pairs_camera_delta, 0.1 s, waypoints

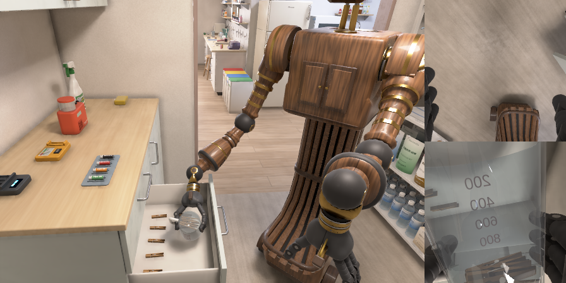R -91 348 1100, -5 88 -47, 100 0 -10, 81, tips 0 -52 144, 23 45 147, 0 46 147, -23 47 147. L 243 296 616, -2 89 46, -77 -31 56, 126, tips 0 76 145, 23 -74 147, 0 -74 147, -23 -74 147. Camera 922, 2 -89 -46

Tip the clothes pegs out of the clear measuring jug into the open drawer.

R: position x=-1 y=+29 z=+16 rotation rx=-0.2 ry=+0.2 rz=+0.2 grip=-21 thumb thumb_x=+0 thumb_y=+10 thumb_z=+0 index index_x=+0 index_y=-7 index_z=+0 middle middle_x=+0 middle_y=-7 middle_z=+0 ring ring_x=+0 ring_y=-8 ring_z=+0 | L: position x=+0 y=+0 z=+1 rotation rx=+0.0 ry=+0.1 rz=+0.0
